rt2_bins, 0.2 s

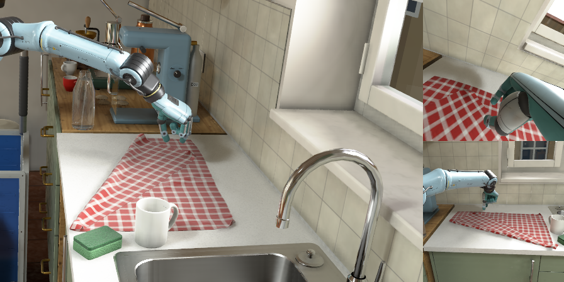R 603 714 97, -22 7 -97, 21 98 3, 15, tips 18 33 148, 18 79 150, 7 52 89, -12 48 79, -25 46 71. Camera 2249 284 711, -89 30 -34, 28 95 11

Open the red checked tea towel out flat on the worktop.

0 102 152 117 121 108 144 223 128 128 128 128 128 128 128 128 128 128 128 128 128 128 128
